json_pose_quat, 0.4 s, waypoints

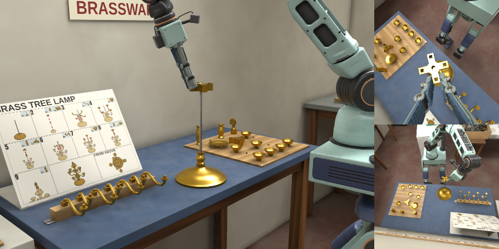R 478 171 305, -21 -31 -93, -82 57 0, 16. Base. Camera -272 1116 460, 61 -76 -23, -78 -63 -1
{"arm": {"position": [0.478, 0.171, 0.305], "rotation": [0.167, 0.454, -0.870, 0.090], "gripper": 0.016}, "base": [0.000, 0.000, 0.000]}

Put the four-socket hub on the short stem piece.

{"arm": {"position": [0.478, 0.170, 0.177], "rotation": [0.169, 0.454, -0.870, 0.091], "gripper": 0.007}}
